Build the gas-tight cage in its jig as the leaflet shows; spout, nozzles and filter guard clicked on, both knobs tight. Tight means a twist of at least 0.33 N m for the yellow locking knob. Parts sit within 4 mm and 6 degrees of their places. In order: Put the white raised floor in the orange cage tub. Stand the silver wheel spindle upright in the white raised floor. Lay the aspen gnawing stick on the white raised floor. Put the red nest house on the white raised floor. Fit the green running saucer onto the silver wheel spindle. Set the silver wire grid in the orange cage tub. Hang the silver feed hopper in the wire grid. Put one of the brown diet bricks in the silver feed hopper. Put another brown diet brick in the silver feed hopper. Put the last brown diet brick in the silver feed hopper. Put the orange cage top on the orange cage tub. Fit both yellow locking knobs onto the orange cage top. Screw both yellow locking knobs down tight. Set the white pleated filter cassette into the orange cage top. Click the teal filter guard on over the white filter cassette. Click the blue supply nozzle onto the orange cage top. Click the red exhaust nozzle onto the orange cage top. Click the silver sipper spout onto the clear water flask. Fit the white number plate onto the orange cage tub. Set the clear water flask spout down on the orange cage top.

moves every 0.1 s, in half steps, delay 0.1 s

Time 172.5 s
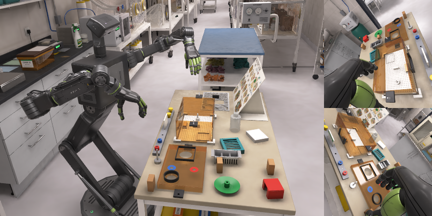C526 R456638516500600500594500535063t515508625i521586626m504586626r487586622l472588609e367617507 L533639651500600500481500598096t515512623i521394624m504394626r487393621l472395602e495619738

B530443431
B530443430
B529444433
B527448438
B524455445
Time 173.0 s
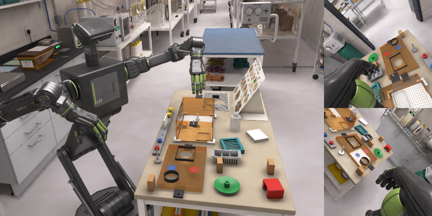C526 R422638472500600500599500510063t515508625i521586626m504586626r487586622l472588609e334617487 L531639584499600501507499600096t515512623i521394624m504394626r487393621l472395602e514619679

B520463454
R501494508500500500500 B515473466
R504494509 B509484480
B505493491
B507496491
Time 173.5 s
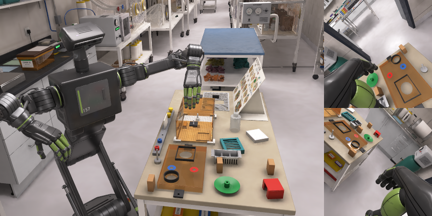C526 R399638454501600500600499497063t515508625i521586626m504586626r487586622l472588609e311617479 L521639550500600501520499598096t515512623i521394624m504394626r487393621l472395602e519619641

B516492481
B527485466
B536478454
B544472444
B550468437
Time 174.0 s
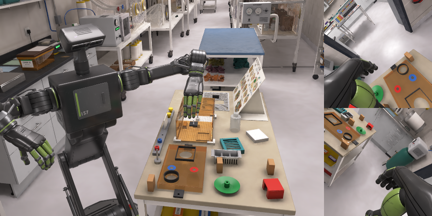C526 R384638438500600500599500483063t515508625i521586626m504586626r487586622l472588609e299617474 L518639516500600501533500594096t515512623i521394624m504394626r487393621l472395602e528619605

B554466431
B554465429
B553465430
B551467434
R495498504 B546471441
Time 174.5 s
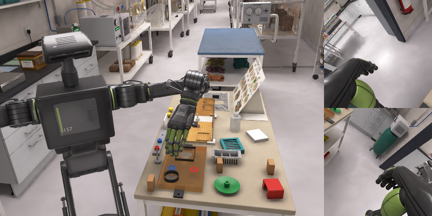C526 R348638412500600500591500458063t515508625i521586626m504586626r487586622l472588609e276617469 L498639453500600501556499583096t515512623i521394624m504394626r487393621l472395602e530619538

B539476450
B531482460
B521488473
B510494487
hold
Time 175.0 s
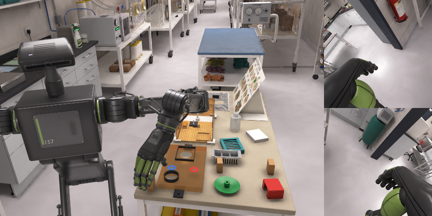C526 R327638402501600500585500447063t515508625i521586626m504586626r487586622l472588609e263617469 L481639424500600501566499575096t515512623i521394624m504394626r487393621l472395602e525619504

hold
hold
hold
hold
hold
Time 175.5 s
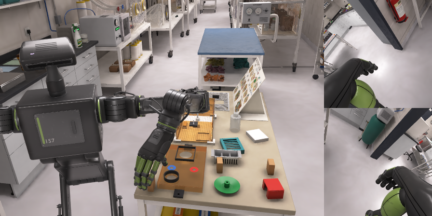C526 R328638403500600500585500447063t515508625i521586626m504586626r487586622l472588609e264617469 L482639425500600501566499575096t515512623i521394624m504394626r487393621l472395602e525619504

hold
hold
L511492510499490498500t500498501i500503501m500502500r500503500l500502501
L526488515499476498500t500496501i500507501m500505500r500506500l500503502
L547492523497456497500t500495501i500507501
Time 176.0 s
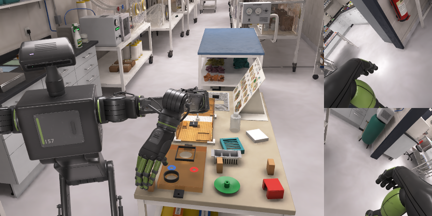C526 R328638403500600500585500447063t515508625i521586626m504586626r487586622l472588609e264617469 L484638425501600501562499578096t515511623i521396625m504395625r487395621l472397603e525619505

L564502531496438495500t500494501m500504500r500505500
L574508537493430494500t500497501m500499500l500503502
L576512538493428494500t500494502i500503501m500501500
L575516536491426495500t500499500i499500500m500503500
L575520535492426497500t500499500i500502500m500501500
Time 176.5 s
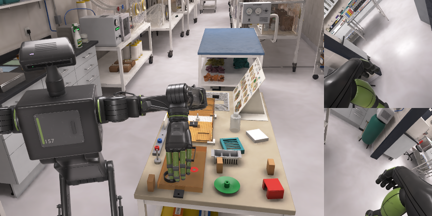C526 R328638403500600500585500447063t515508625i521586626m504586626r487586622l472588609e264617469 L504641434506600497500503600087t515503626i521403626m504399625r488401621l472401605e524625524

L575522535492428497500t500497500i500503500m500501500
L575522535489428496500t500501499i500499500m500501500
L575522535488428497500t500499500i500500501e489514534
L575524535488428499500t500503499i500497500e492514526
L575526535488428499500
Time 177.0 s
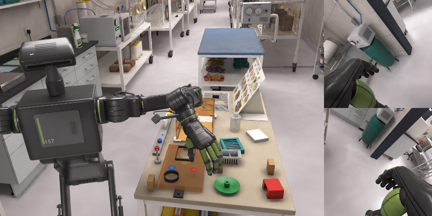C526 R328638403500600500585500447063t515508625i521586626m504586626r487586622l472588609e264617469 L523647442511599493443512581086t515503625i521403626m504401625r488401621l472401605e522628534

L575526535488428499500
L576530534487428499500
L576530534485428500500
L575530536485428500500
L575530535483428501500
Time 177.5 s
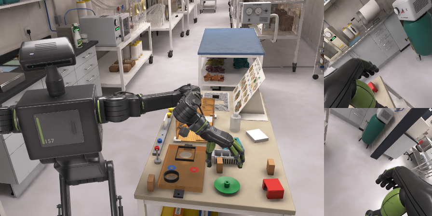C526 R328638403500600500585500447063t515508625i521586626m504586626r487586622l472588609e264617469 L544654452517598490405519526088t515505624i521402626m504401625r488401621l472401605e521628537

L574532533481430502500
L575534535481430502500e504504479
L575536535481430502500
L575534535479430503500
L575536536480430504500
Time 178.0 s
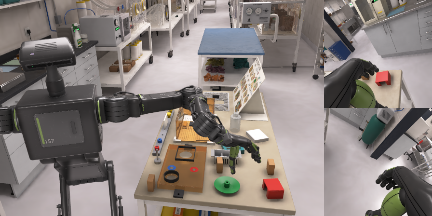C526 R328638403500600500585500447063t515508625i521586626m504586626r487586622l472588609e264617469 L564664461523596486410516458088t515505624i521402626m504401625r488401621l472401605e522628533

L575538535477430503500
L575542535477430503500
L573544535476432504500
L570548534476434506500
L570550534476436506500
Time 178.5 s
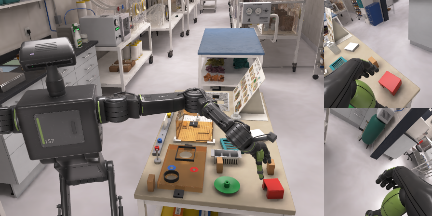C526 R328638403500600500585500447063t515508625i521586626m504586626r487586622l472588609e264617469 L585676471529594483455498411088t515505624i521402626m504401625r488401621l472401605e524626524

L564554531478442505500
L554556528480450504500
L535550519486466502500
L518538512493482499500
L507520506497492499500
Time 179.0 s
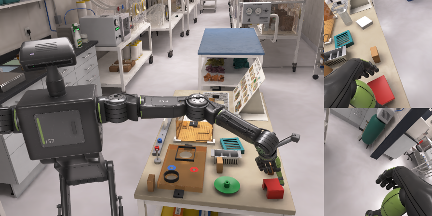C526 R328638403500600500585500447063t515508625i521586626m504586626r487586622l472588609e264617469 L600690477533592481497481402088t515505624i521402626m504401625r488401621l472401605e525627509

hold
hold
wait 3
L496498502
hold
L496496502
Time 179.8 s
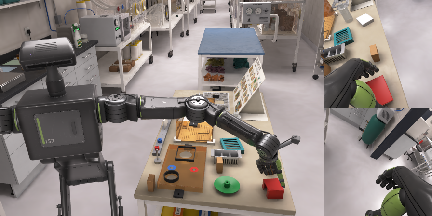C526 R328638403500600500585500447063t515508625i521586626m504586626r487586622l472588609e264617469 L600692477534592481499480402088t515505624i521402626m504401625r488401621l472401605e525628507

hold
hold
L496510502
L494524505
L494536505500502500500
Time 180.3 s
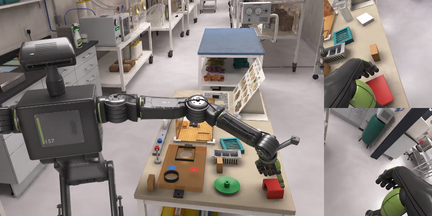C526 R328638403500600500585500447063t515508625i521586626m504586626r487586622l472588609e264617469 L600694478534592481499480402088t515505624i521402626m504401625r488401621l472401605e525628507

L495540504
L498532501
L498518501
L498506501
hold
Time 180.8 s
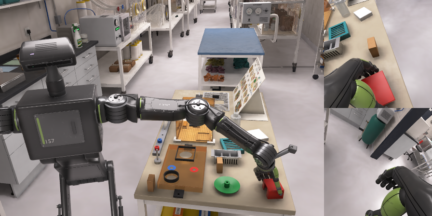C526 R328638403500600500585500447063t515508625i521586626m504586626r487586622l472588609e264617469 L599702478534592481498480402088t515505624i521402626m504401625r488401621l472401605e525630505

hold
Lt500494500i500505500m500506500r500506500l500503501
Lt500488500i500511500m500512500r500512500l500508503
Lt500488500m500512500r500512500
Lt500498500i500505500m500501500r500505500l500508503
Lt500496500i500499500m500500499l501504502
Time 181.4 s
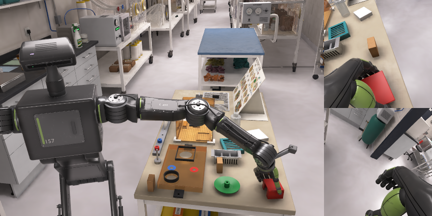C526 R328638403500600500585500447063t515508625i521586626m504586626r487586622l472588609e264617469 L600702478533592481498480402070t516496624i521411626m504411626r487411621l472408608e525630505

Lt500489500i500501500m500501499r500501500
Lt500484500i500504500m500504500r500502500
Lt500487500i500506500
Lt499486499i500508500m500507500r500503500l500503500
L498498501
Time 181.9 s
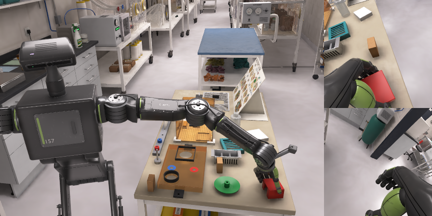C526 R328638403500600500585500447063t515508625i521586626m504586626r487586622l472588609e264617469 L600702478534592481498480402067t516493625i521411626m504410625r487411621l473412610e525630505

Li500508500
hold
hold
L498480501
L495458498
L481436482500508500500
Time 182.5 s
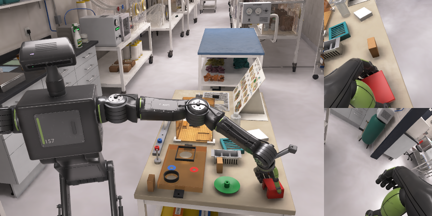C526 R328638403500600500585500447063t515508625i521586626m504586626r487586622l472588609e264617469 L599700478533592481498480402067t515493624i521412626m504411625r487411621l473414609e525629507

L462424464503520503500
L444420444506530504500
L431424428506538504500
L423428420506542504500
L420434419504544505500
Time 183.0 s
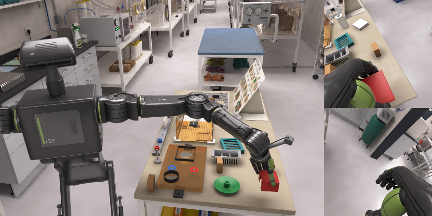C526 R328638403500600500585500447063t515508625i521586626m504586626r487586622l472588609e264617469 L588683466527594478479483404067t515493624i521412626m504411625r487411621l473414609e525626512

L419438416504544505500
Re501500502 L419440416504544505500e500484476
L418444414502546504500e498482470
L418446414499546503500e498482466
L416450415497546503500
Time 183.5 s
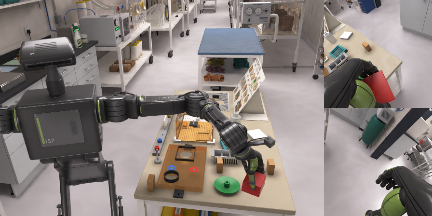C526 R328638403500600500585500447063t515508625i521586626m504586626r487586622l472588609e264617469 L566667443513595473442485420067t515493624i521412625m504411625r487411621l473414609e525623508

L416452415497546503500
L418460414496546502500
L422470419494544501500
L440488439495534502500
L462502464496522502500
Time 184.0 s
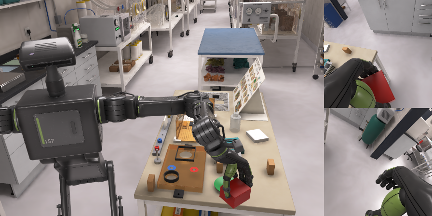C526 R328638403500600500585500447063t515508625i521586626m504586626r487586622l472588609e264617469 L544656420499595468414482451067t515493624i521412625m504411625r487411621l473414609e524619497

L483504486
hold
L501498502498500501500
hold
hold
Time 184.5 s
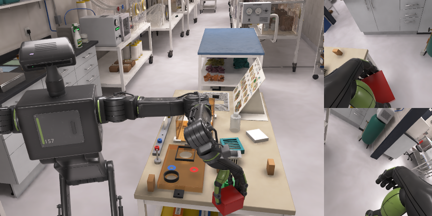C526 R328638403500600500585500447063t515508625i521586626m504586626r487586622l472588609e264617469 L539657414495594467410481460067t515493624i521412625m504411625r487411621l473414609e523619495

L499498503
hold
hold
L502498504
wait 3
B500500502
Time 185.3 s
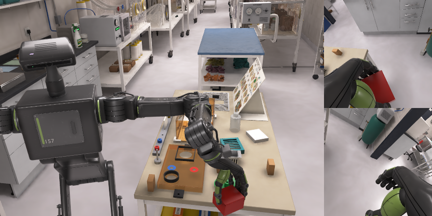C526 R328638403500600500585500447063t515508625i521586626m504586626r487586622l472588609e264617469 L539657415494594467410481460067t515493624i521412625m504411625r487411621l473414609e523619495

B500500507
B501499516
B501498525
B502498532
B502498540
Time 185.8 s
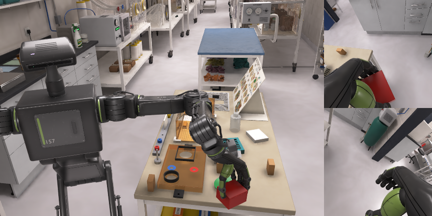C526 R334638399500600500588500452063t515508625i521586626m504586626r487586622l472588609e265617463 L544657423496594466413481455067t515493624i521412625m504411625r487411621l473414609e524619501

B502497547
B502497554
B503497560
B503496566
B503496571
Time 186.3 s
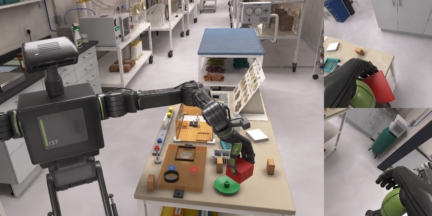C526 R356638389500600500595500470063t515508625i521586626m504586626r487586622l472588609e276617439 L558657453503594466423481439067t515493624i521412625m504411625r487411621l473414609e523619524

B504496575
B504495578
B504495580
B504496582
B504496583
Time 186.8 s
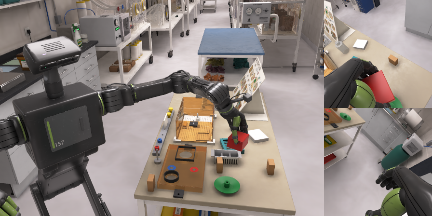C526 R392638382500600500600500499063t515508625i521586626m504586626r487586622l472588609e300617408 L566657501513594469444481420067t515493624i521412625m504411625r487411621l473414609e513619558

B504495584
B504495582
B503495580
B503496577
B504496575
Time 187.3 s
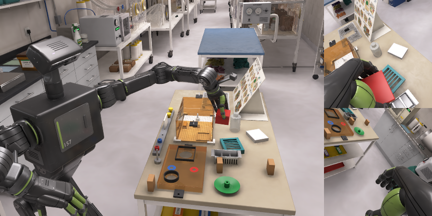C526 R434638387500600500595500532063t515508625i521586626m504586626r487586622l472588609e342617379 L559657558522594474474481406067t515493624i521412625m504411625r487411621l473414609e486619597

B504496570
B503496565
B502497559
B502497553
B502497546
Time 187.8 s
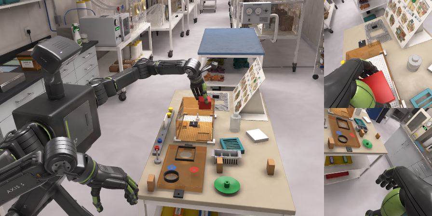C526 R459638398500600500586500552063t515508625i521586626m504586626r487586622l472588609e369617371 L544657591527594480495481402067t515493624i521412625m504411625r487411621l473414609e467619613

Lt501486500i499507500r501503500 B502498538
B502498531
B501499523
B501499515
hold
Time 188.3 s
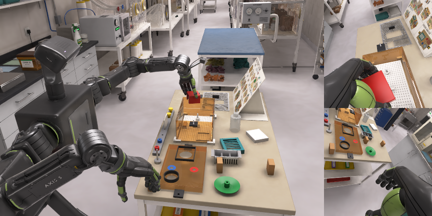C526 R472638406500600500579500562063t515508625i521586626m504586626r487586622l472588609e387617368 L533657609530594483507481402067t516493624i520412625m504411625r488411621l473414609e452619621

hold
Lt499485499r500503500
hold
hold
L502504490500504500500
L508516479500510500500
